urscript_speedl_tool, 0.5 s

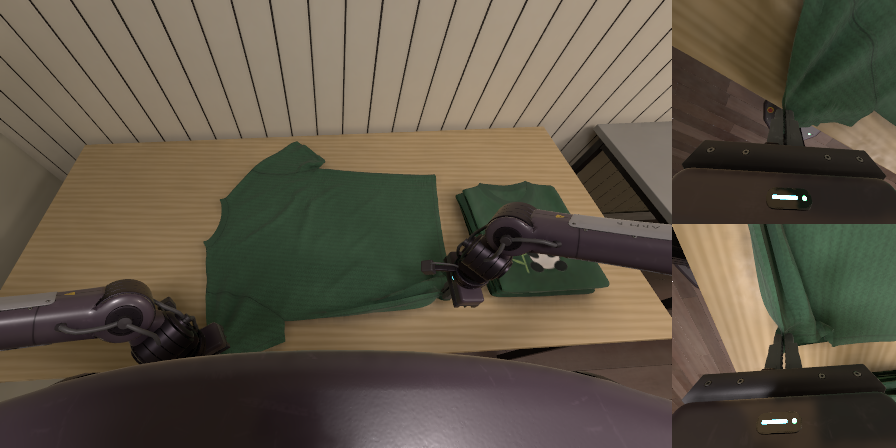R 272 673 221, 0 100 1, -1 -1 100, 4. L -266 672 78, 0 100 0, 86 0 51, 2. Base. Head 0 58. Camera 735, 0 85 53, 100 0 0

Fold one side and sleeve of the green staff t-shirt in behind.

speedl(in_tool([-0.002, -0.042, 0.046, 0.00, 0.00, 0.00]), a=5) # right
rq_move(247) # right
speedl(in_tool([-0.035, -0.019, 0.031, 0.00, 0.00, 0.00]), a=5) # left
rq_move(252) # left
set_base([0.000, 0.000, 0.000])
set_head([0.00, 0.00])
